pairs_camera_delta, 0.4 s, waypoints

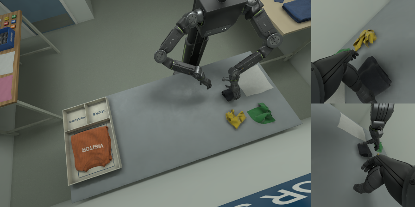R 416 -159 1191, 7 35 93, 95 25 -17, 46, tips 13 11 104, 18 69 106, 3 68 105, -10 69 102, -23 71 92. L 639 -91 1202, 7 35 93, -38 -86 35, 81, tips 13 31 89, 18 -110 90, 3 -110 91, -11 -111 87, -26 -104 72. Base. Camera 1187, -7 -35 -93

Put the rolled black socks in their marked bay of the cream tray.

R: position x=+0 y=+0 z=+0 grip=+1 thumb thumb_x=+0 thumb_y=+0 thumb_z=+0 middle middle_x=+0 middle_y=+0 middle_z=+0 ring ring_x=+0 ring_y=+0 ring_z=+0 little little_x=+0 little_y=+0 little_z=+1 | L: position x=+2 y=+11 z=+31 rotation rx=+0.1 ry=-0.6 rz=-1.3 thumb thumb_x=+0 thumb_y=+0 thumb_z=+0 index index_x=+0 index_y=+0 index_z=+0 middle middle_x=+1 middle_y=+0 middle_z=+0 ring ring_x=+0 ring_y=+0 ring_z=+0 little little_x=-1 little_y=-2 little_z=-2 | base forward=+0 left=+0 turn_left=+0.0
